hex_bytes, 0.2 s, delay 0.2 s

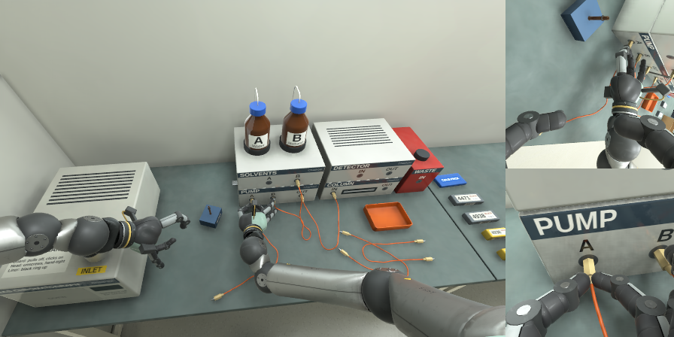R -1 749 484, -1 43 90, 100 0 2, 0, tips 0 -8 144, 23 77 145, 0 9 146, -23 86 142. L -201 617 310, 56 73 39, 60 -68 42, 40, tips 0 30 129, 23 -103 129, 0 -28 131, -23 -102 129. Base. Camera 799, 0 75 67, 100 0 0

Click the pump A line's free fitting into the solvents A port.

78D80A789800800800FFF80080080080080080080080080080080080080B800808800800800AE2800800800800800800800800800800800800805800802
